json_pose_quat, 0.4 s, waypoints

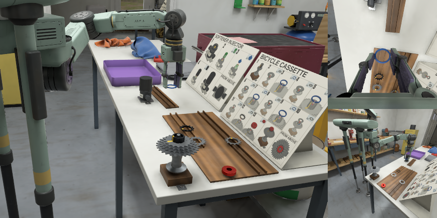R 687 -77 936, 1 1 -100, 94 -35 0, 41. Base. Camera -237 -908 1322, 68 63 -37, 70 -72 5
{"arm": {"position": [0.687, -0.077, 0.936], "rotation": [0.001, -0.822, -0.570, -0.004], "gripper": 0.041}, "base": [0.000, 0.000, 0.000]}

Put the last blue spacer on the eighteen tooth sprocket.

{"arm": {"position": [0.575, -0.183, 0.953], "rotation": [0.001, -0.822, -0.570, 0.000], "gripper": 0.035}}
